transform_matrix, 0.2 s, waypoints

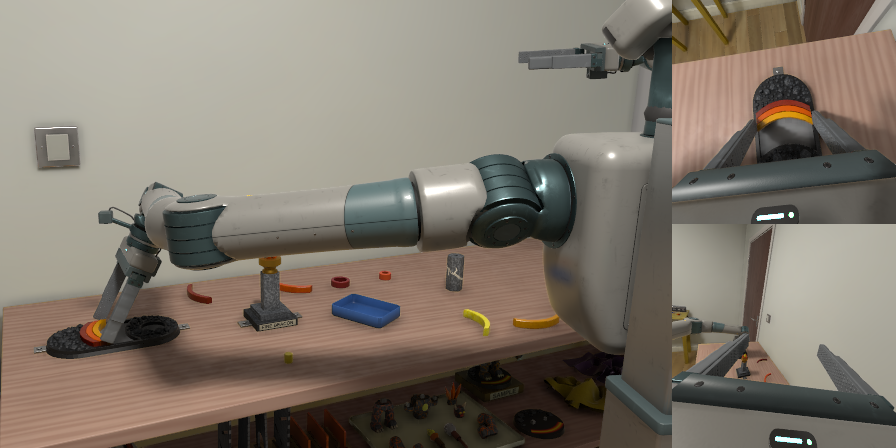R 557 -9 543, 26 96 -7, 96 -26 8, 128. L 430 869 33, -14 44 -89, 95 30 0, 103. Base. Camera -807 608 552, 96 -15 -25, -15 -99 2
right matrix: -0.056 0.964 0.261 0.557 0.089 -0.256 0.963 -0.009 0.994 0.077 -0.072 0.543; gripper: 0.128
left matrix: -0.266 0.954 -0.139 0.430 0.845 0.300 0.443 0.869 0.464 0.000 -0.886 0.033; gripper: 0.103
base: 0.000 0.000 0.000

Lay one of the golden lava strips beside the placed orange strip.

right matrix: -0.057 0.963 0.262 0.556 0.088 -0.256 0.963 -0.009 0.994 0.078 -0.071 0.544
left matrix: -0.259 0.956 -0.135 0.430 0.847 0.293 0.444 0.869 0.464 0.001 -0.886 0.033; gripper: 0.113
base: 0.000 0.001 0.000
